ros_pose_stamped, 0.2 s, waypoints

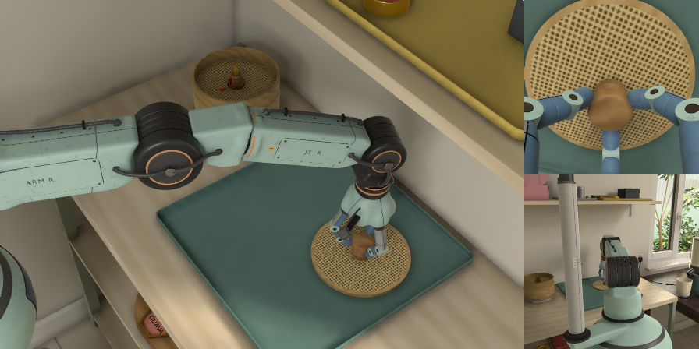R 642 -287 48, -1 1 -100, 16 99 1, 36, tips 0 -27 146, 21 13 145, -23 12 145. Base. Camera -1 -855 1122, 40 55 -73, 81 -59 0
pose: {position: {x: 0.6417, y: -0.2868, z: 0.0482}, orientation: {x: -0.083, y: -0.997, z: -0.003, w: 0.004}}
gripper: {position: 0.0358}
thumb: {thumb_x: 0.0000, thumb_y: -0.0270, thumb_z: 0.1455}
index: {index_x: 0.0214, index_y: 0.0128, index_z: 0.1445}
middle: {middle_x: -0.0227, middle_y: 0.0124, middle_z: 0.1452}
base: {forward: 0.0000, left: 0.0000, turn_left: 0.000}

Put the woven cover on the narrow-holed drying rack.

pose: {position: {x: 0.6416, y: -0.2867, z: 0.0485}, orientation: {x: -0.082, y: -0.997, z: -0.003, w: 0.004}}
gripper: {position: 0.0189}
thumb: {thumb_x: 0.0000, thumb_y: 0.0040, thumb_z: 0.1285}
index: {index_x: -0.0126, index_y: -0.0082, index_z: 0.1185}
middle: {middle_x: 0.0123, middle_y: -0.0076, middle_z: 0.1192}
base: {forward: -0.0001, left: 0.0000, turn_left: 0.000}
